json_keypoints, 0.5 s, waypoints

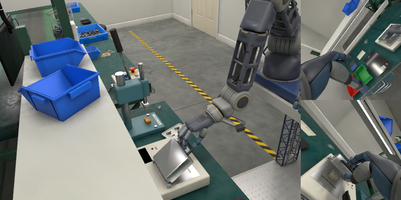R 721 31 894, 43 0 -90, 90 0 43, 24, tips 13 20 104, 18 56 105, 3 58 105, -10 55 102. L 564 299 1169, 0 0 -100, -100 0 0, 81, tips 13 10 103, 18 -89 104, 3 -89 105, -11 -90 102. Camera 1021 608 1482, -26 -81 -53, -93 36 -9
{"right": {"points": [669.6, 31.6, 1002.8, 701.0, 31.5, 884.9, 741.1, 31.4, 903.9], "thumb": [12.8, 19.9, 104.1], "index": [17.6, 55.9, 105.2], "middle": [3.5, 57.9, 104.9], "ring": [-10.4, 55.1, 102.5]}, "left": {"points": [564.7, 298.8, 1289.4, 514.2, 298.8, 1169.5, 614.8, 298.8, 1169.3], "thumb": [12.6, 10.3, 103.3], "index": [17.8, -89.0, 104.3], "middle": [3.4, -89.5, 105.3], "ring": [-10.6, -90.1, 102.1]}}

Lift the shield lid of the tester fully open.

{"right": {"points": [669.2, 31.7, 1002.7, 707.0, 31.6, 887.8, 734.3, 31.5, 900.8], "thumb": [12.9, 25.6, 104.1], "index": [17.6, 46.4, 105.3], "middle": [3.5, 50.2, 104.9], "ring": [-10.5, 43.6, 102.6]}, "left": {"points": [564.7, 298.8, 1289.3, 514.2, 298.8, 1169.4, 614.8, 298.8, 1169.3]}}
